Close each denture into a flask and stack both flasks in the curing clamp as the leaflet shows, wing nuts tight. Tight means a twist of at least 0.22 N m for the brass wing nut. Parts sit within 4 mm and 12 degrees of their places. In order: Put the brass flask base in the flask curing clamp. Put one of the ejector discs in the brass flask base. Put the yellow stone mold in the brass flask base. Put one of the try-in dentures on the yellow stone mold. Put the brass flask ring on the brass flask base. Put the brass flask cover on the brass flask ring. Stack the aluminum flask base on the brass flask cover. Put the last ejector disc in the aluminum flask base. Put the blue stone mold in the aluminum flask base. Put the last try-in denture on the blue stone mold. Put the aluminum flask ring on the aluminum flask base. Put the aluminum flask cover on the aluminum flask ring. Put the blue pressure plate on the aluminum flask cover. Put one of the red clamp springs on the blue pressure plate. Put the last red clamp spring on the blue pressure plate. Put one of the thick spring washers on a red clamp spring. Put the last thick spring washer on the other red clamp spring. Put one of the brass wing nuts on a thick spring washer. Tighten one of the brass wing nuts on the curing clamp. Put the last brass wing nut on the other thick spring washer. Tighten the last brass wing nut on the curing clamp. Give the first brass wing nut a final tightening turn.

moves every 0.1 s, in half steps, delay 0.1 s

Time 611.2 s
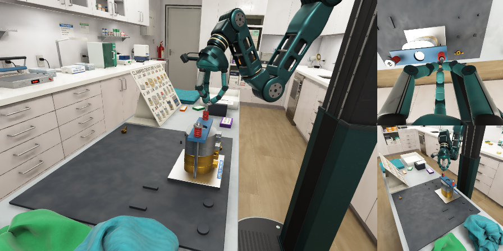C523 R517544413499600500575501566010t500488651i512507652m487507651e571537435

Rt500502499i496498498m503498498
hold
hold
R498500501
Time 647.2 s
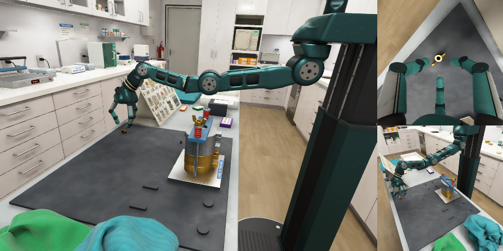C523 R432587461491600501599509508051t500466653i529517652m471517653e520538454

R503532500
R501534502
R500534500
R500526500
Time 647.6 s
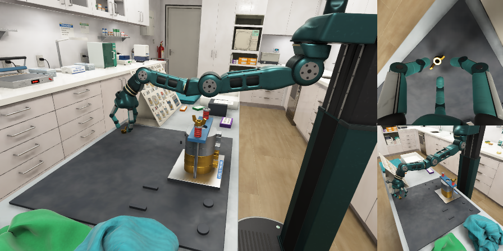C523 R433593461491600501599508508049t500467652i529517652m471517653e521540454

R500518500
R500512500
hold
hold
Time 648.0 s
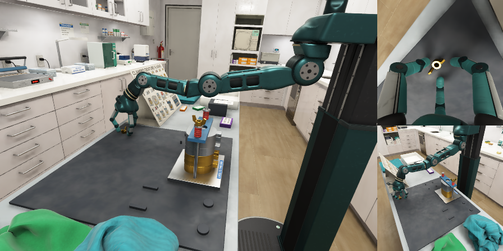C523 R433597461491600501599509508049t500467652i529517652m471517653e521540454

Rt500503500i498499500m502499500
Rt500503499i496498499m504498499
Rt500510497i487493496m513492496
Rt500516494i479488491m522487491
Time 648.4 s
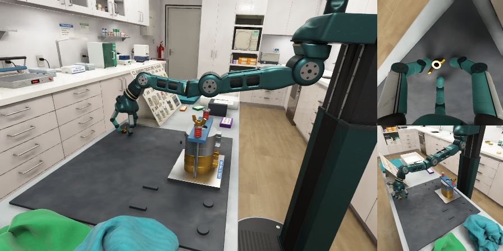C523 R433597461491600501599509508045t500470652i526515652m473516652e521540454

Rt500517494i479488490m522487490
Rt500516494i482490490m518489490
Rt500492504i509505506m489506507
Rt500499501i502501503m493504506
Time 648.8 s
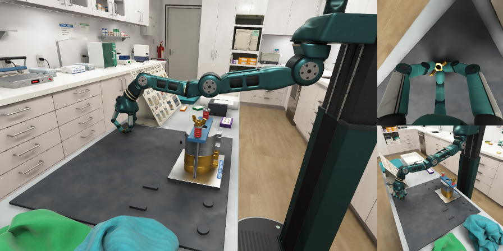C523 R433597461491600501599509508011t500480649i512507646m493504644e521540454

Rt500507497i494496498m501499501
Rt500519492i479488487m520489488
Rt500516493i481489489m519489488
Rt500509497i489494495m508495496
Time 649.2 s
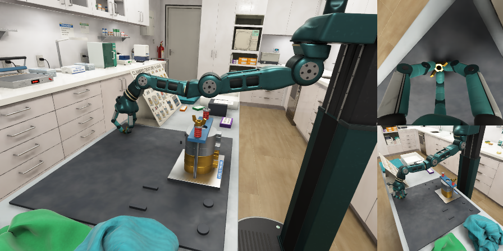C523 R433598461491600501599509508012t500481650i512507648m491505647e521541454

R500500500t500511495i488493494m508495496
Rt500515493i484490491m512493493
Ri485490490
Rt500514493i486491491m512493492
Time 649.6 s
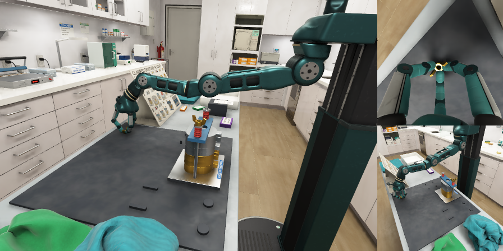C523 R433597461491600501599509508012t500481650i512507649m491505648e521540454

Rt500517491i482489487m515491489
Rt500518491i481488487m516490489
Ri481488487
Rt500520489i480487485m517489487
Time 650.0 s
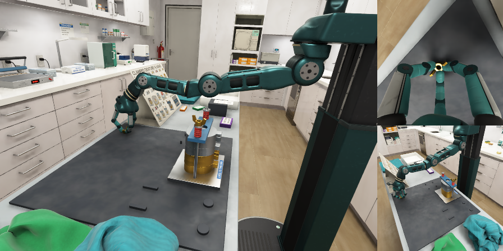C523 R433597461491600501599509508011t500481650i512507649m492505648e521540454

Rt500523487i476485482m520488484
Rt500526485i474483478m523486481
R500504500t500527483i472482476m524485479
Rt500521487m524486478
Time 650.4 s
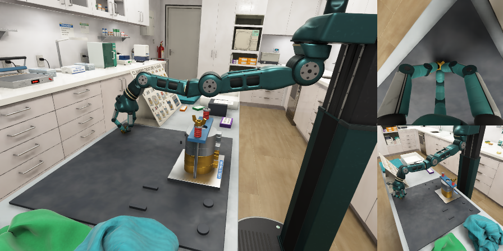C523 R432597461491600501599509508006t500485648i510506648m493504647e520540454

hold
hold
hold
hold
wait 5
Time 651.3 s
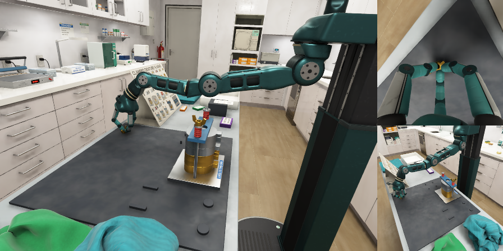C523 R432597461491600501599509508006t500485648i510506648m493504647e520540454

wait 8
R501506502t500518490i477487482m521488483
R501502502t500506497i491495494m506497495
R500500500t500492503i508505503m489507504
R500498500t500488504i514508505m483510506
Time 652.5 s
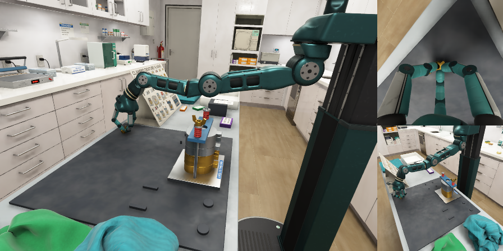C523 R432597461491600501599509508006t500485649i510506648m493504647e521540454

R500494500t500486504i517510505m480512506
R500486500t500489503i511506503m489507503
R500476500t500496501i504502501m496502501
R503472500t500501500
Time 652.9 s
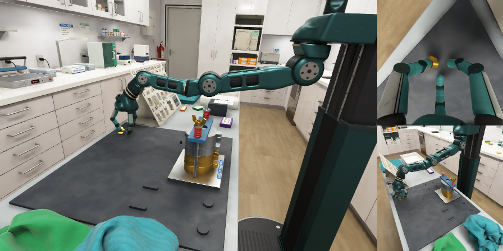C523 R432595461491600501599509508039t500471653i524514652m476514652e520540454

R503476500t500503499
R500480500
hold
hold
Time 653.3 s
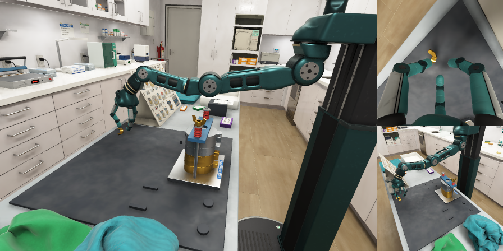C523 R433590461491600501599509508039t500472652i524514653m476514653e520540454

R500500500
hold
hold
hold
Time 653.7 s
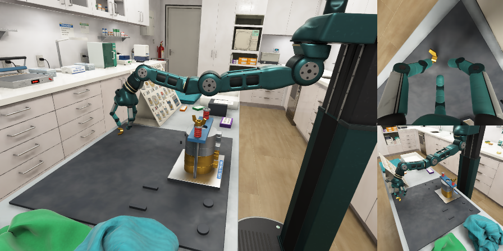C523 R432590461491600501599509508039t500472652i524514653m476514653e520539454

R502500499t500494500i505503500m495503500
R503500500t500489500i509505500m491505500
R506500501500500497500t500484500i514508500m486508500
R507500499t500483500i516509500m484509500
R507500499500498497500t500482500i516509500m484509500
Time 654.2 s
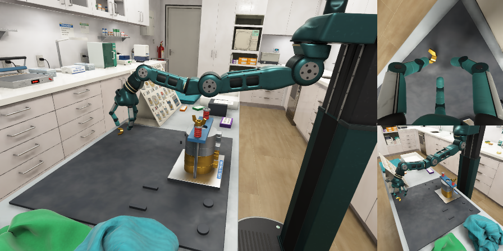C523 R433590461492600501599508508057t500462652i532518653m468518653e520540454

R510502500499498496500t500482500i516510499m484510499
R511502501499500496500t500482500i516509499m484509499
R513502500499500496500t500488500
R513502500499500496500
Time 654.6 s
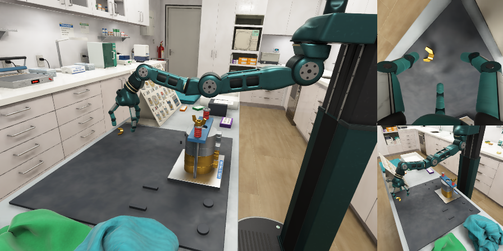C523 R435590461494600501599506509101t500440653i551529653m449529653e521541454

R513500500499500496500
R513500500499500496500
R510500500499500496500
R508500501
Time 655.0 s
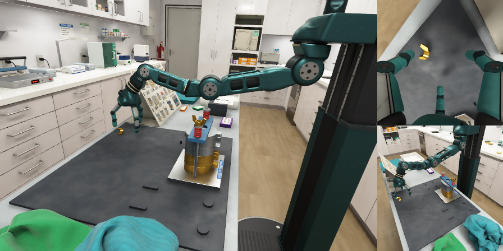C523 R438590461497600500600503509115t500434653i557533652m443533652e521543454

R507500499500500497500
R507500499
hold
hold
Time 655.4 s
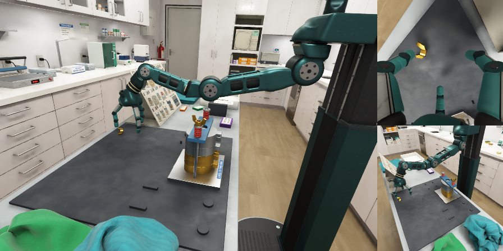C523 R439590461499600500600501509115t500434653i557533652m443533652e522544454

R500500500
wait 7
R500512500
R500524500
R500530500
